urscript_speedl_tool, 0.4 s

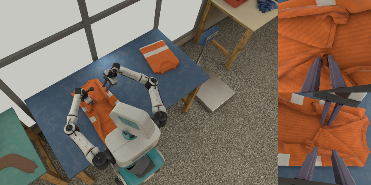R -241 1549 913, -39 91 -15, -60 -13 79, 36. L -357 1665 838, 21 97 15, 62 -1 -79, 19. Base. Camera 1684, 2 87 49, 100 -3 0

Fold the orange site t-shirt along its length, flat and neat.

speedl(in_tool([0.000, 0.000, 0.000, 0.00, 0.00, 0.00]), a=5) # right
rq_move(184) # right
speedl(in_tool([0.000, -0.007, 0.000, 0.00, 0.00, 0.00]), a=5) # left
rq_move(225) # left
set_base([0.000, 0.000, 0.000])
